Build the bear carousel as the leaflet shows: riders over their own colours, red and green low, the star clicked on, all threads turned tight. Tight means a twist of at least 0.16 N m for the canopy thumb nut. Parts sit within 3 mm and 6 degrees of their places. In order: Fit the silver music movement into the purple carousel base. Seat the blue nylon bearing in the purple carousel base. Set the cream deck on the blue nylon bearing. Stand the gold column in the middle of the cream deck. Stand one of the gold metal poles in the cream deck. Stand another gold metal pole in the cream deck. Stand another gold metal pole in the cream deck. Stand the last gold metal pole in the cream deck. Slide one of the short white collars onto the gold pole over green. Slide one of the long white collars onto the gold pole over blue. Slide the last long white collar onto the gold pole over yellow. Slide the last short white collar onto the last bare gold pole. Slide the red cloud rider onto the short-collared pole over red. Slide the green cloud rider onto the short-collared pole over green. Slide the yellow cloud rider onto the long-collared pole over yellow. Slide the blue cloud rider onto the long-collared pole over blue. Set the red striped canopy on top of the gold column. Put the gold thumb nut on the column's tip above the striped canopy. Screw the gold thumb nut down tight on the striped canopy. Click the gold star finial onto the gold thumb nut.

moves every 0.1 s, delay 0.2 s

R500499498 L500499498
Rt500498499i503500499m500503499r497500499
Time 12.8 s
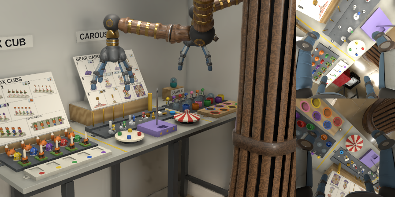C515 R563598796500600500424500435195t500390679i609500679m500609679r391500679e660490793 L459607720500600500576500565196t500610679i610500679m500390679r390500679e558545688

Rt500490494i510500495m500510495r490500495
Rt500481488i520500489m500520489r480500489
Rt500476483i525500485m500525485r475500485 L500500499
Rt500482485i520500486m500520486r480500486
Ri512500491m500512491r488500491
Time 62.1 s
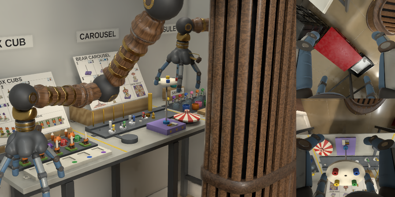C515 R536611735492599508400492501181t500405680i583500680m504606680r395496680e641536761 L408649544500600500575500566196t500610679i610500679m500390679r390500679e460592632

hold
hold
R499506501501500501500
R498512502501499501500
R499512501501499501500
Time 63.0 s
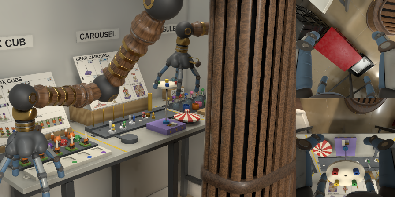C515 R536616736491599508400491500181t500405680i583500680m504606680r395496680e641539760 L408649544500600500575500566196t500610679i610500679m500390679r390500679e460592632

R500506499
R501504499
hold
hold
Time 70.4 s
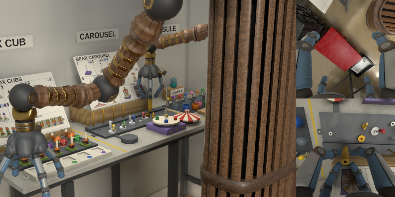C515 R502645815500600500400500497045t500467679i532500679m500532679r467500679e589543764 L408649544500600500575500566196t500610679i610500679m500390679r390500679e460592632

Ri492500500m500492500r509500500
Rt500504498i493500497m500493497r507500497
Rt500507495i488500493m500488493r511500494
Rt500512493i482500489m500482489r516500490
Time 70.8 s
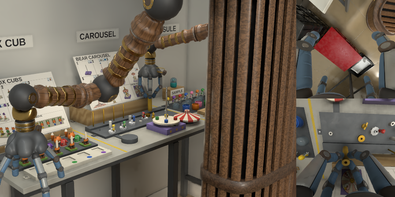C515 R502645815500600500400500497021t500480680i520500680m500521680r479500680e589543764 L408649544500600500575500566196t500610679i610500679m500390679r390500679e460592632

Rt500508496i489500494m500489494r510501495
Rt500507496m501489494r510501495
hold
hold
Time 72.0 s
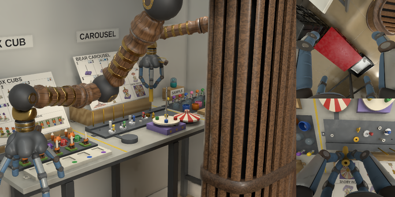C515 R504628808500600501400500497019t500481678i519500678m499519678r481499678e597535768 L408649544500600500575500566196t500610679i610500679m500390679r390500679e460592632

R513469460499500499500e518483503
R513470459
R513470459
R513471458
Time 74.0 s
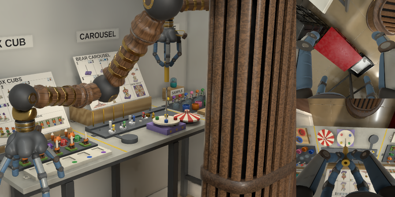C515 R523588748500600500400500497019t500481678i519500678m500520678r481500678e625513769 L408649544500600500575500566196t500610679i610500679m500390679r390500679e460592632

R502512500499500501500
R503514500
R502511499
R501508498i490500495r509500496
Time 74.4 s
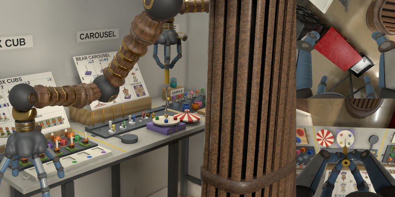C515 R523591748500600499400500497019t500481678i519500678m500520678r481500677e626516769 L408649544500600500575500566196t500610679i610500679m500390679r390500679e460592632

R501506499
R501505499
R501507499i489500494m501488494r510500495
R501508499t500509496i487500494m501486493r512500494
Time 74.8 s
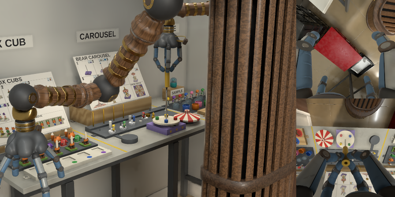C515 R523595748499600499400499497019t500481678i519500678m500519678r481499678e626518768 L408649544500600500575500566196t500610679i610500679m500390679r390500679e460592632

Ri485500492m500485492r514501493
Rt500510495i484500491m500484491r515501492
hold
hold
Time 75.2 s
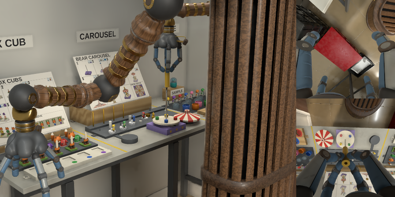C515 R523595748499600500400499497018t500481678i519500678m500519678r481499677e626519768 L408649543500600500575500566196t500610679i610500679m500390679r390500679e460592632

R501498499
R501489499
R501483499t500508495i487500493m501487493r513501493
R501481499t500507497i490500495m501489495r510502495
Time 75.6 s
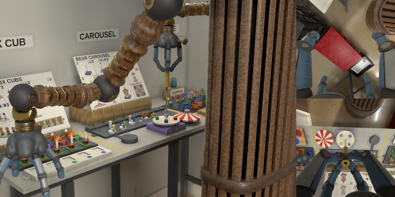C515 R523594748500600499400500497018t500481678i518500677m499519677r481499677e626519768 L408649544500600500575500566196t500610679i610500679m500390679r390500679e460592632

R501488498
Ri489499495
hold
hold
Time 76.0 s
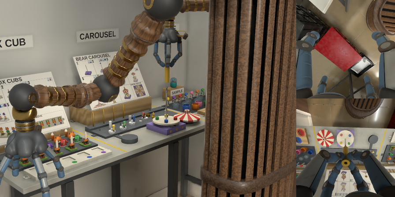C515 R523588748499600500400499497019t500481678i519500678m499519678r481499678e626516768 L408649544500600500575500566196t500610679i610500679m500390679r390500679e460592632

hold
R500507500
R500514501500501500500e497507500
R500513500e496506500
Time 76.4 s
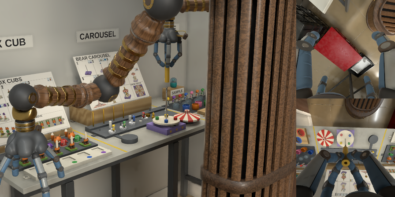C515 R523589748500600499400499497019t500481678i519500678m499519678r481499678e626516768 L408649544500600500575500566196t500610679i610500679m500390679r390500679e460592632

R500509500t500508496i487498493m502487493r512502494e496505500
R501506499t500507496i489498494m502488494r511502494e498503500
R501506499
R501506499i489499494
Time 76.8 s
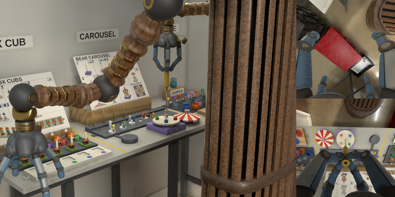C515 R523594749500600499400500498019t500481678i519500678m500519678r481499678e626518768 L408649544500600500575500566196t500610679i610500679m500390679r390500679e460593632

R501505499
R501503499
hold
hold
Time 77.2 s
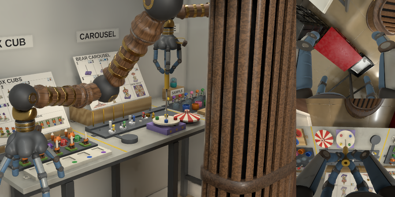C515 R523597749500600499400500498019t500481678i519500678m500519678r481499678e626520768 L408649544500600500575500566196t500610679i610500679m500390679r390500679e460593632

hold
R501507499
R501518499
R501529499
R501535499i488499493
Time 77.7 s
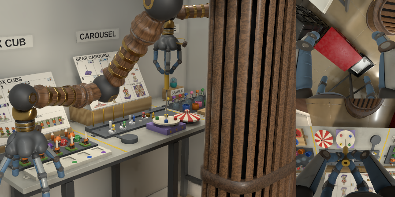C515 R523599749500600499400500498019t500481678i519500678m500519678r481499678e626521768 L408649544500600500575500566196t500610679i610500679m500390679r390500679e460593632

R501538499e496520497
R501538499t500509495i486499492m502486492r513502493e496518497
R501538499i484499491m501484491r514502492e497521496
R501538499t500510495r515502492e497521496
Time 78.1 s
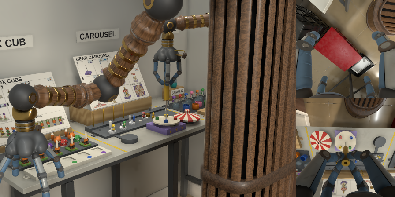C515 R523614749500600499400500498019t500481678i519500678m500519678r481499678e625529767 L408649544500600500575500566196t500610679i610500679m500390679r390500679e460592632

R501538499
R501536500
R501524500
R501511499t500508496i487499494m501488494r511501494
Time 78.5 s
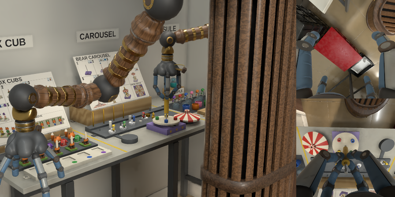C515 R523631749500600499400500498018t500481678i519500678m500519678r481499677e624538765 L408649544500600500575500566196t500610679i610500679m500390679r390500679e460593632

R501503499t500503499i496500498m500496498r504500498
Rt500499500i501500500m500501500r499500500
R501501500t500499500i501500500m500501500r499500500
Rt500498500i502500500m500502500r498500500
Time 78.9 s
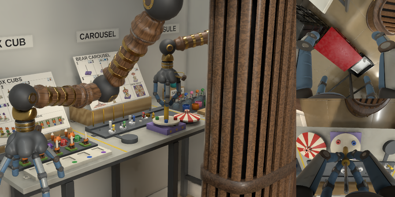C515 R523638749500600499400500498019t500481678i519500678m500519678r481499677e624543764 L408649544500600500575500566196t500610679i610500679m500390679r390500679e460592632

Rt500497500i502500500m500502500r498500500
Rt500497500i503500500m500503500r497500500
Ri503500500r498500500
Ri501500500m500501500
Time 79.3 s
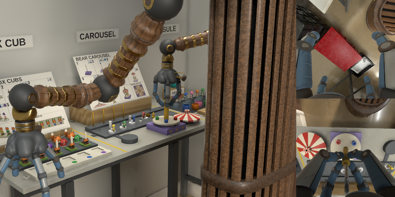C515 R523639749500600499400500498023t500479678i522500678m500522678r479499678e624543764 L408649544500600500575500566196t500610679i610500679m500390679r390500679e460593632

Rt500498500i501500500m500501500r499501500
Ri501500500m500501500r498501501
Ri502500500m500502500
Rm500502501r498500501
hold
Rt500499500
R500497499
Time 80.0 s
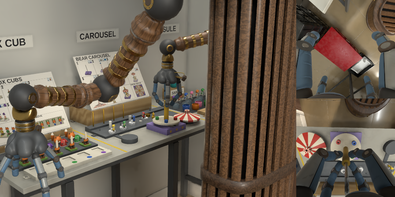C515 R523639749500600499400500498031t500475678i525500678m500526679r475500679e624543764 L408649544500600500575500566196t500610679i610500679m500390679r390500679e460593632

R500488499
R501476499
R501464499e501479506
R501457499t500502500i498500500m500497499r502500500e500474507
R501457499t500504500i496500500m500495499r504500500
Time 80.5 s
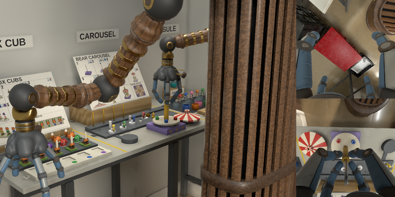C515 R523633749499600499400499498032t500474678i526500678m500526679r475500679e625540764 L408649544500600500575500566196t500610679i610500679m500390679r390500679e460593632

R500463499m500495500
R495474501t500501500i499500500m500499500r502500500
R489484505t500504498i493500497m500493497r507500497
R481496510t500501500i499500499m500498499r502500499
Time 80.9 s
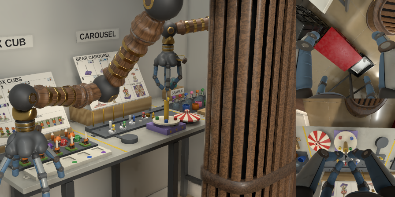C515 R523615749499600500400499498025t500477678i523500679m500522679r478500679e626530767 L408649544500600500575500566196t500610679i610500679m500390679r390500679e460593632

R473505515t500505498i493500497m500492497r507500497e471501504
R465512518t500507496i489500494m500489494r511500494e463505503
R460515520501500500500t500499501i502500502m500503502r497500502e460507502
R459518520t500499501i502500501m500502501r499500501e458510500
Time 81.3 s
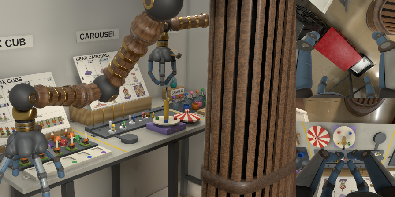C515 R515613753500600499400500498019t500480678i519500677m500518677r482500677e618529768 L408649544500600500575500566196t500610679i610500679m500390679r390500679e460593632

R459519521t500501500i499500499m500498499r502500499e458510498
R460520522t500498502i504500502m500504502r496500502
R460521521
R460522521
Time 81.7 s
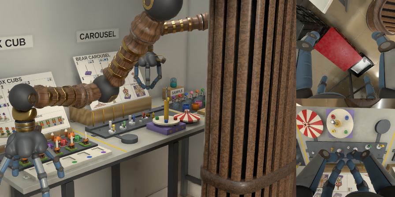C515 R497621763501600499400501498015t500482677i517500676m500516676r484500676e599532768 L407649544500600500575500566196t500610679i610500679m500390679r390500679e460593632

R460522521e454510489
R463522520502500501500e455509487
R467521518e459509486
R476518513
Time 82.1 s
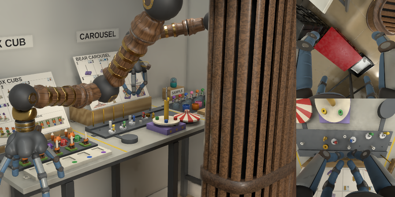C515 R481630771501600498400501498021t500480679i521500678m500520678r480500678e580537764 L408649544500600500575500566196t500610679i610500679m500390679r390500679e460593632

R485514509
R494507504
hold
hold
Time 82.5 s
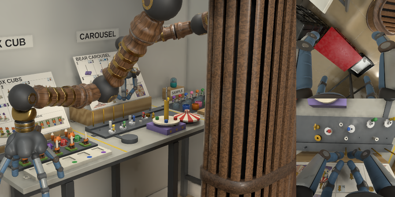C515 R467639779501600499400501498021t500479679i521500678m500520679r480500679e566541759 L407649544500600500575500566196t500610679i610500679m500390679r390500679e460593632

hold
R501508500
R500516499500499501500
R500519499
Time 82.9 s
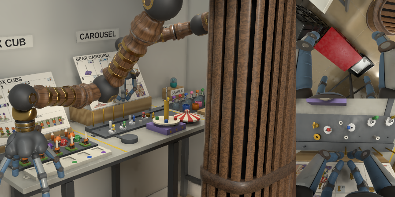C515 R467640779500600500400500498021t500479679i521500678m500520679r480500679e566541759 L408649544500600500575500566196t500610679i610500679m500390679r390500679e460593632

R501517500
R502513499
R502508500
hold
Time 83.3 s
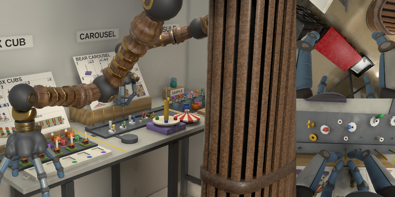C515 R466648779500600500400500497021t500479679i521500678m500520679r480500679e564546757 L407649544500600500575500566196t500610679i610500679m500390679r390500679e460593632

hold
Rt500503499i498500500m500498500r502500500
Rt500506499i496500500m500496500r505500500
Rt500505500
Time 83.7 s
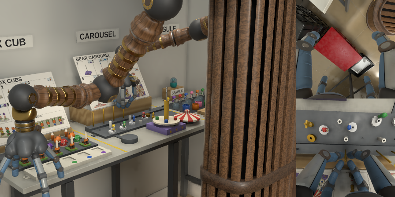C515 R466650779499600500400499497021t500479679i521500678m500520679r480500679e564547756 L407649544500600500575500566196t500610679i610500679m500390679r390500679e460593632

Rt500504500i496500500m500495500r505500500
Rt500504500i496500500m500495500r505500500
Rt500505500i496500500m500495500r505500500
Ri495500500m500495500r505500500
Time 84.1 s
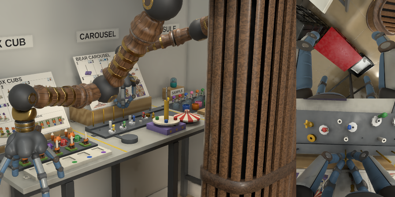C515 R466650779499600500400499497012t500485679i517500679m500517679r484500679e564547756 L407649544500600500575500566196t500610679i610500679m500390679r390500679e460593632

Rt500504500i495500500m500495500r506500500
Rt500505500i495500500m500494500r507500499
Rt500501499i494500499m500498499
Rt500502499i497500499m500496498r504500498
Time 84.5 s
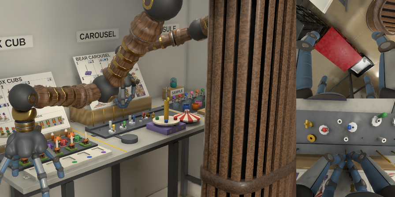C515 R466650779499600500400499497004t500489680i513500680m500512680r488500681e564547756 L407649544500600500575500566196t500610679i610500679m500390679r390500679e460593632

Rt500507496i491500495m500489494r510500494
Rt500512494i485500490m500483490r516500490
Rt500514492i481501487m500479487r521500487
Rr520500487
hold
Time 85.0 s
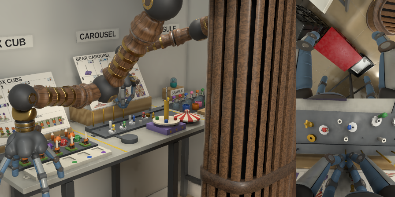C515 R466650779499600500400499497001t500490679i511500680m500511680r491500680e564547756 L407649544500600500575500566196t500610679i610500679m500390679r390500679e460593632

Ri482500489r519500488
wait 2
R501488499
R502476499e500486505
R506472498500499500500
R512474495500497500500
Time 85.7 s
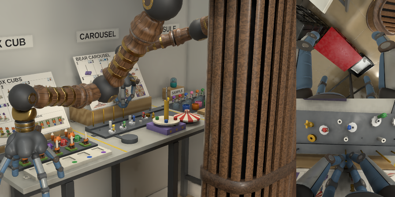C515 R466648779499600500400499497000t500491679i511499679m500510680r491500679e565546757 L407649544500600500575500566196t500610679i610500679m500390679r390500679e460593632

R524476492500491500500
R536478489500486499500
R544480487499483499500e540487514
R548481485499481499500e544487512
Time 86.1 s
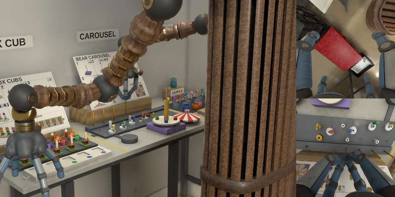C515 R471637777499600501401499490000t500491679i511499679m500510680r491500679e573540762 L407649544500600500575500566196t500610679i610500679m500390679r390500679e460592632

R550482484499480499500e546489509
R550483484499480499500e545487507
R550485484498481499500e544486505
R549486483498481499500
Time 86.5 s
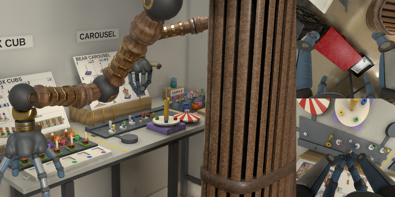C515 R492628771499600502407500463000t500491679i511499679m500510680r491500679e594534768 L408649544500600500575500566196t500610679i610500679m500390679r390500679e460592632

R547488484499481499500
R543491486499483499500
R534496489499489499500
R523500492499494499500e516495498
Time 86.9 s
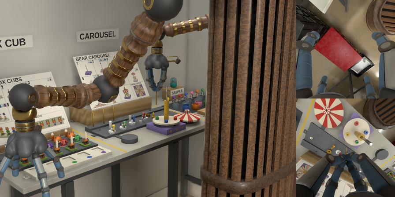C515 R510623765499600501420500440000t500491679i511499679m500510680r491500679e615528769 L408649544500600500575500566196t500610679i610500679m500390679r390500679e460593632

R512502495
hold
hold
hold
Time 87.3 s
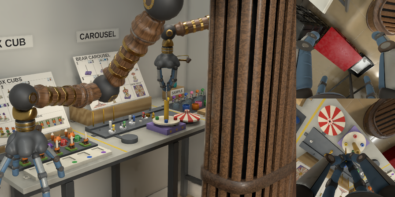C515 R524622760499600500429500429000t500491679i511499679m500510680r491500679e625526767 L408649544500600500575500566196t500610679i610500679m500390679r390500679e460593632

R501508499i482501489r518501489
R501518499
R500522499501500501500
R500520500
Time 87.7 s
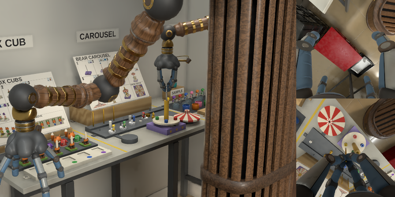C515 R524623760500600500429500429000t500491679i511500679m500510680r491500679e625527767 L408649544500600500575500566196t500610679i610500679m500390679r390500679e460593632

R501515499
R501509499
R501506499
R501505499
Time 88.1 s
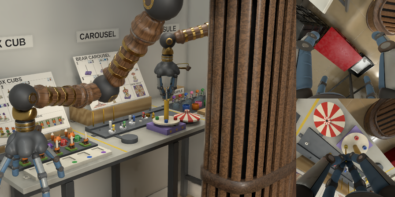C515 R523632760499600500429500429000t500491679i511500679m500510680r491500679e624533766 L408649544500600500575500566196t500610679i610500679m500390679r390500679e460593632

R501504499
R500503499
R500502500
hold
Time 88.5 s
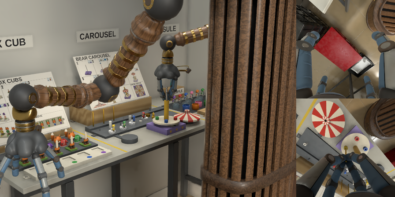C515 R524635760499600500429500429000t500491679i511500679m500510680r491500679e624534766 L408649544500600500575500566196t500610679i610500679m500390679r390500679e460593632

R501499499
hold
hold
R501503500
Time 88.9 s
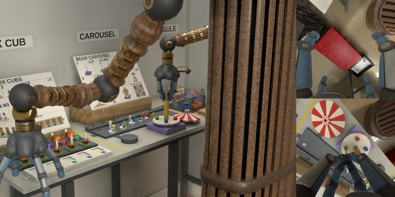C515 R523636760499600501429500429000t500491679i511500679m500510680r491500679e624535766 L408649544500600500575500566196t500610679i610500679m500390679r390500679e460593632

R501506500500500499500t500510494i486501492m501484491r513500492
R501505499t500503498i495500497m500494497r505500497e494500501
Rt500499500i501500500m500501500r499500500
Rt500499500i501500500m500501500r499500500
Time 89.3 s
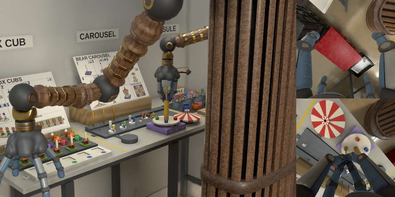C515 R524637761500600500429500429000t500491679i511500679m500511680r491500679e624536766 L408649544500600500575500566196t500610679i610500679m500390679r390500679e460593632

Rt500498500i502500500m500502500r498500500
Ri502500499m500502499r498500499
Rt500494499i506500499m500505499r493500499
Rt500491499i509500499m500509499r490500499
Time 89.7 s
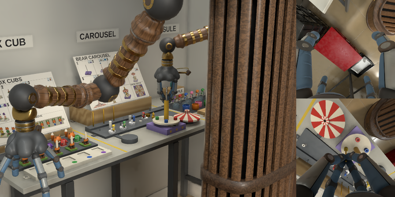C515 R524638760500600501429500429004t500489680i513500679m500513680r489500680e623535766 L408649544500600500575500566196t500610679i610500679m500390679r390500679e460592632

Ri507500501m500508500
Ri504500501m500505500
hold
hold
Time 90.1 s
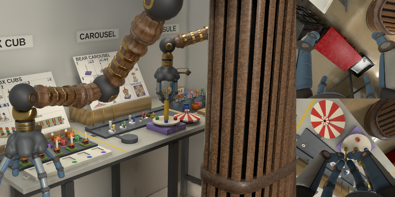C515 R524638761500600500429500429019t500481678i520500678m500519679r481500678e623535766 L408649544500600500575500566196t500610679i610500679m500390679r390500679e460592632

hold
hold
hold
hold
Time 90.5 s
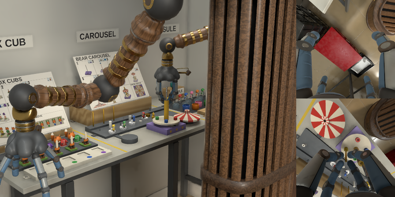C515 R524638760500600501429500429022t500479678i521500679m500521679r479500679e623535766 L408649544500600500575500566196t500610679i610500679m500390679r390500679e460592632

R500489499
R499479500
R495479505500501500500
R488485510500503500500
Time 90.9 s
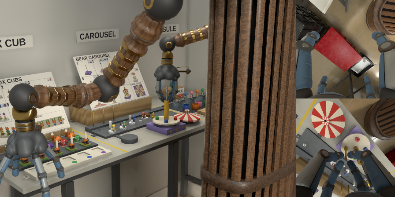C515 R524635761500600501429500429022t500479678i521500679m500521679r479500679e623534766 L408649544500600500575500566196t500610679i610500679m500390679r390500679e460592632

R477491516500507500500
R467496520500511500500e466502504
R459500520500514500500e457504503
R453502519500516500500e453508500
